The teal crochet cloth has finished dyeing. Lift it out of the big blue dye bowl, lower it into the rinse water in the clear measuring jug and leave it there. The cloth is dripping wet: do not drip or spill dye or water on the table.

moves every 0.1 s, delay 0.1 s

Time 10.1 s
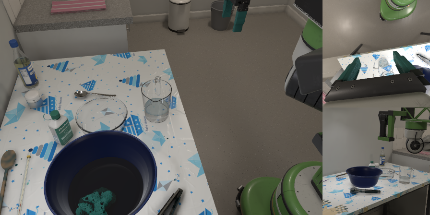C545 R558609461500600500518500402094e640567438

hold
R498501496
R493503491
R484505483
R475508475
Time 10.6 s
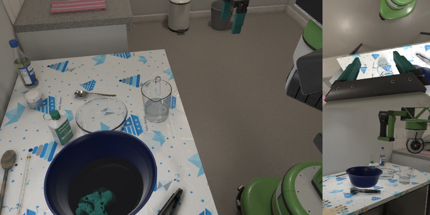C545 R557610458500600500518500402094e639566438

R468511467e477493512
R465512463e473490513
R463513460e468490514
R462513459e463492515
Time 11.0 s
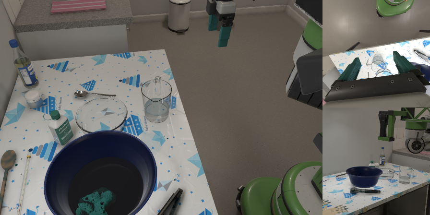C545 R543614444500600500518500402094e630564443

R462513459e458493515
R462513460e454493514
R462513460e449505517
R462513460e446514518
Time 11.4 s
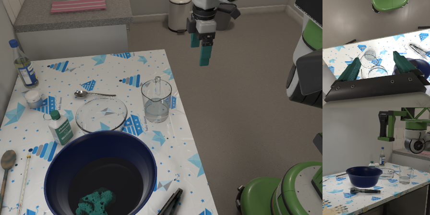C545 R527620426501600500517500402094e612560449

R462514460
R462514459
R462513459
R462513460
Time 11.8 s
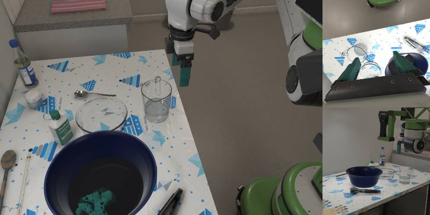C545 R511626409501600500518500402094e587563454

R462513460e441499491
R462513460
R462512460
R462513460
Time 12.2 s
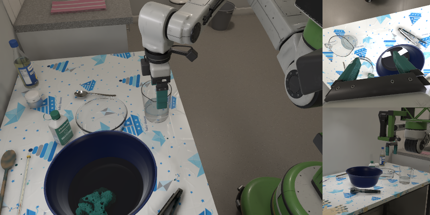C545 R495632391501600500518500402094e561563450

R462513460
R462513460e449506473
R462514460
R463515460
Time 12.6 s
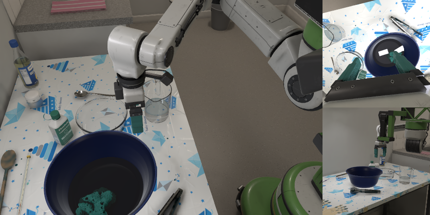C545 R479638374501600500518500402094e538567440

R463517461
R463519462
R464522463e463517464
R465524464e466517462
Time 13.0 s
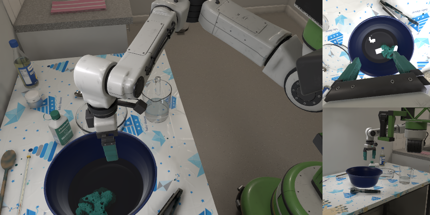C545 R464646357501600500518500402094e519573425

R468526467e471520464
R472527471e477523469
R479524479e483518475
R486518487
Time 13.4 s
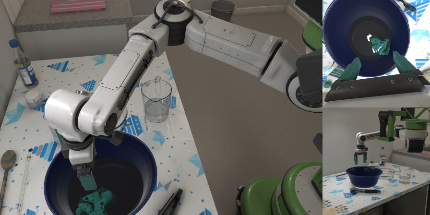C545 R451657343501600500518500402094e506581409

R493510494
R498504498
R499500500
hold
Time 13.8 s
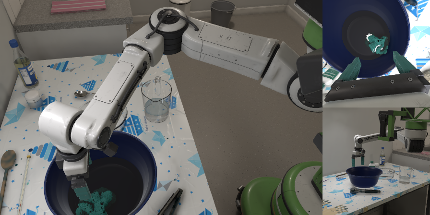C545 R448661340500600500518500402094e503585404

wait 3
R500499501
hold
hold
R500500500500500500462
R501506499
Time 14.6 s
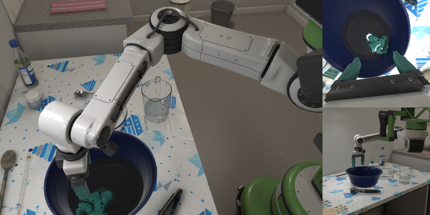C545 R448661341500600500518500402094e503585405

R501514498
R501525497
R501535497
R501544497
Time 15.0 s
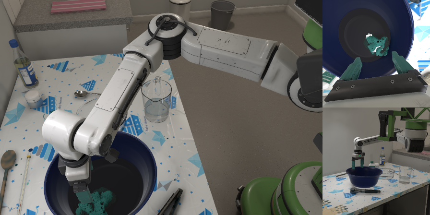C545 R449669340500600500518500402084e503589404

R501548497e496525491
R501546498
R500540499
R500533500
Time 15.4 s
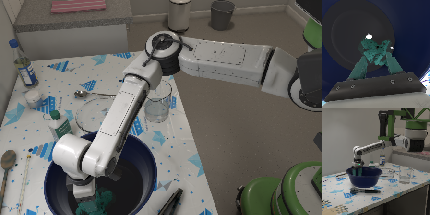C545 R449688339500600500518500402056e502600401

R500525500
R500518500
R501513500e499506497
R500507500
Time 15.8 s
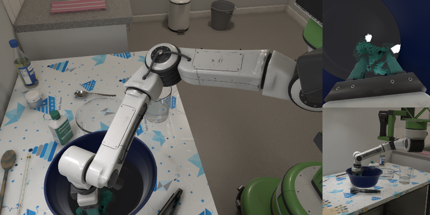C545 R449698339500600500518500402056e502608399

hold
hold
R501501500500500500490
R501501500500500500490
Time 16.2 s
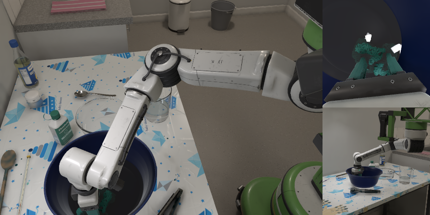C545 R449699339500600500518500402056e502608399

R500500500500500500490
R500500500
R500500501501500500490
R501500501501500500490
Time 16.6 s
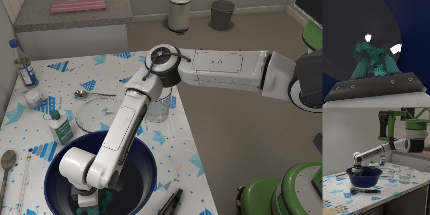C545 R449699339500600500518500402046e502608399

R500500500500500500490
R500500500500500500490
R500500500500500500490
R500500500500499500490
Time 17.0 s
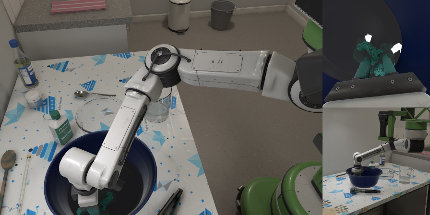C545 R449699339500600500517500402036e502608399

R500500500500499500490
hold
R500500500500500500490
R500500500500500500490
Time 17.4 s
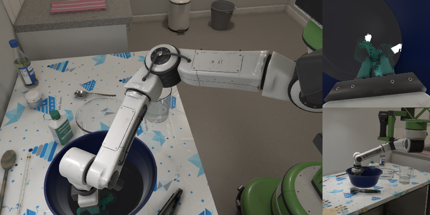C545 R449699339500600500518500402027e502608398

R500500500500500501490
R501500500500500501490
R500500501501500500490
R500500501501500500490
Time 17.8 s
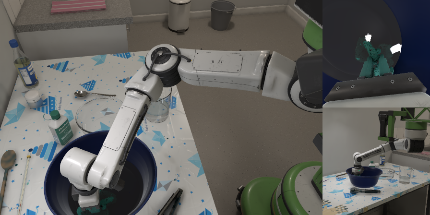C545 R449699339500600500518500402020e502608399

R500500500500500500490
R500500500500500500492
R500500500500500500492
R500500500500500500492
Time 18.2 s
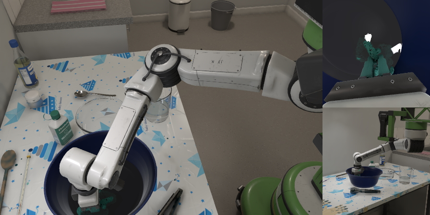C545 R449699339500600500518500402017e502608399

hold
hold
hold
hold
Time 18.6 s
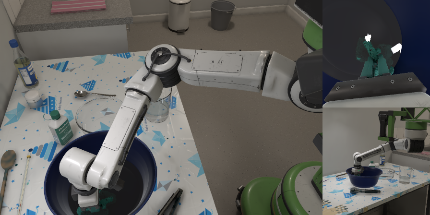C545 R449699339500600500518500402016e502608399

hold
hold
hold
hold
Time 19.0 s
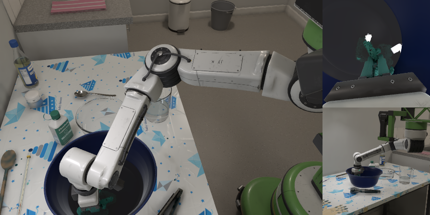C545 R449699339500600500518500402016e502608399

R500501500
hold
hold
hold
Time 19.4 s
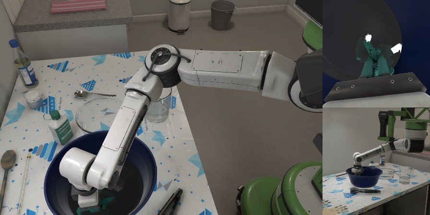C545 R449700339500600500518500402016e502608399

R500495500
R500488500
R500479500
R500472500e499481504
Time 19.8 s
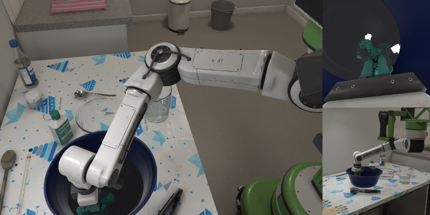C545 R449696339500600500518500402016e502607399

R501466503e501476508
R503463506e502475510
R505463511
R507464515
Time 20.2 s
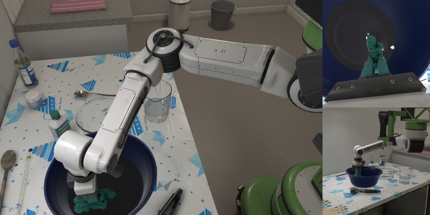C545 R450682340500600500518500402016e502598403

R509467520
R510471522
R510476523e514481522
R510481522e514483520
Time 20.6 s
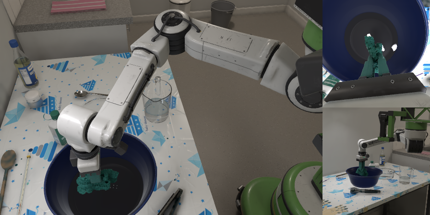C545 R453669349500600500518500402016e507590412

R507485518
R505491512
R503494506
hold
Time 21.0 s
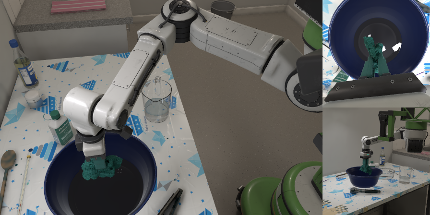C545 R456663356500600500518500402016e511585418

hold
hold
hold
hold
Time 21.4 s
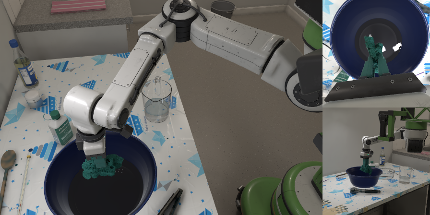C545 R456663356500600500518500402016e512584419

hold
hold
hold
hold
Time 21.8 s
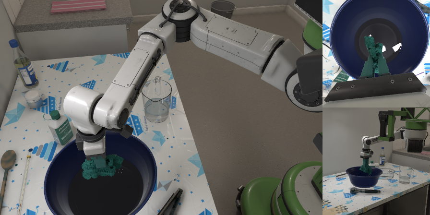C545 R456663356500600500518500402016e511584419

hold
hold
hold
hold
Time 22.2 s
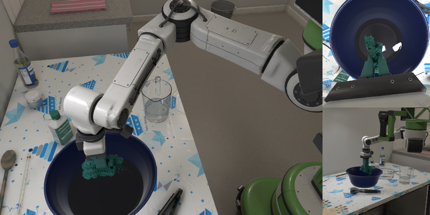C545 R456663356500600500518500402016e511584419

hold
hold
hold
hold
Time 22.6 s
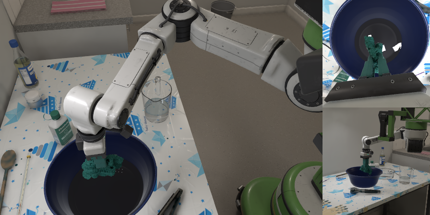C545 R456663356500600500518500402016e511584419

hold
hold
hold
hold
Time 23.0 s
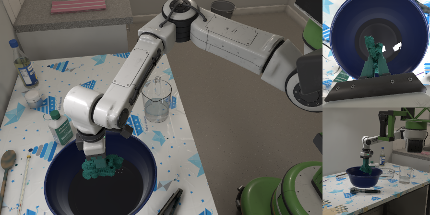C545 R456663356500600500518500402016e511584419

hold
hold
hold
hold
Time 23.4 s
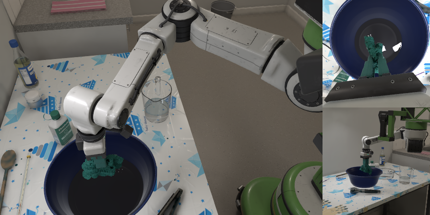C545 R456663356500600500518500402016e511584419

hold
hold
hold
hold
